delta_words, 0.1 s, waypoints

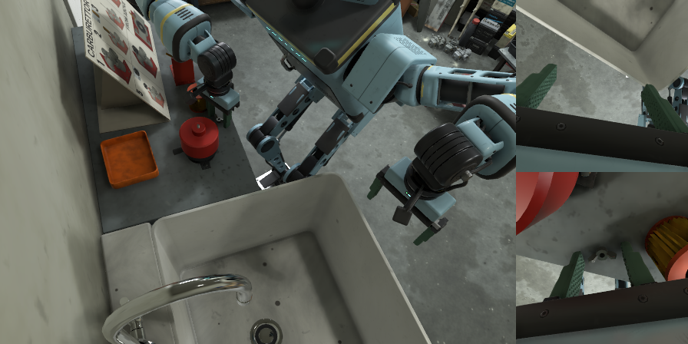R -55 863 713, 0 100 1, -76 0 65, 48. L 309 667 327, 0 100 0, -62 0 78, 110. Base. Camera 878, 5 85 53, 100 -6 0

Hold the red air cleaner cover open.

R left 4 up 52 away 7 tipaway 0 L right 0 B500500500
